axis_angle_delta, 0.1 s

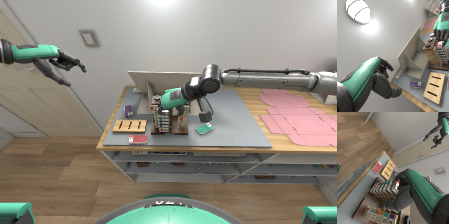R 412 -8 194, 29 0 -96, 2 100 1, 38, tips 15 10 124, 15 83 125, 7 44 74, -10 41 66, -22 39 60. L 470 339 335, 26 -22 -94, -71 61 -34, 38, tips 15 -10 124, 16 -83 126, 6 -43 74, -10 -40 66, -21 -39 59. Base. Head 0 45. Camera 99 1 545, 68 0 -74, 0 -100 0

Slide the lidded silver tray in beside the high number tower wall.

right position: 0.1 0.0 0.1; rotation: 0.68 -0.45 0.58 0.1; gripper: 3.8; thumb: 0.0 0.0 0.0; index: 0.0 0.0 0.0; middle: 0.0 0.0 0.0; ring: 0.0 0.0 0.0; little: 0.0 0.0 -0.1
left position: 0.0 0.0 0.0; gripper: 3.8; thumb: 0.0 0.0 0.0; index: 0.0 0.0 0.0; middle: 0.0 0.0 0.0; ring: 0.0 0.0 -0.1; little: 0.0 0.0 0.0
base: 0.0 0.0 0.0
